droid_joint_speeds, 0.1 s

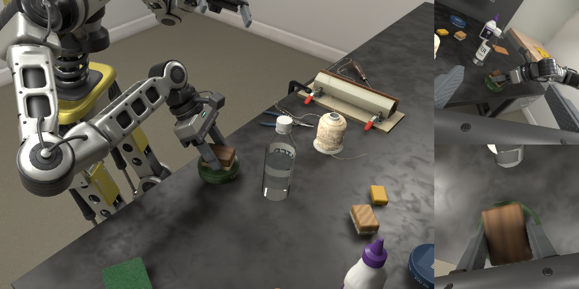R joints 40 53 -59 132 -149 90 70, 415 -199 44, 53 -5 -85, -8 -100 0, 47. L joints 6 41 0 139 -88 56 -3, 357 96 243, 37 -91 -17, -83 -41 38, 110. Torso joints 427. Camera 573 -889 649, -18 76 -63, 97 24 1

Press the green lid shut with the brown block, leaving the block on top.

[-0.08, -0.02, -0.02, -0.15, 0.03, -0.15, -0.04, 0.67, 0.02, 0.00, -0.02, -0.03, 0.00, 0.00, 0.00, 0.00, -0.001]
